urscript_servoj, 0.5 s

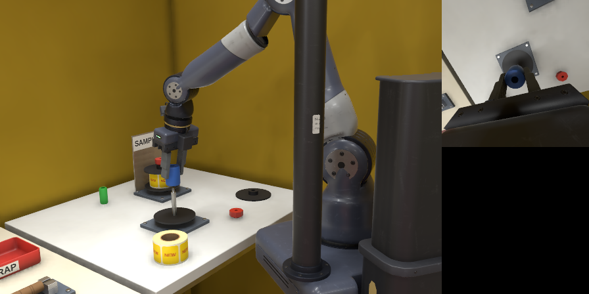R joints -48 24 98 -5 46 23, 363 318 148, 19 11 -98, 48 -88 0, 37. Torso joints 522. Camera -779 531 491, 93 -28 -24, -30 -96 -3
servoj([-0.8418, 0.4266, 1.7057, -0.0931, 0.8036, 0.3950])
rq_move(168)
set_torso([0.522])

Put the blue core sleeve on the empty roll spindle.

servoj([-0.8410, 0.4754, 1.7277, -0.0999, 0.7329, 0.4036])
rq_move(191)
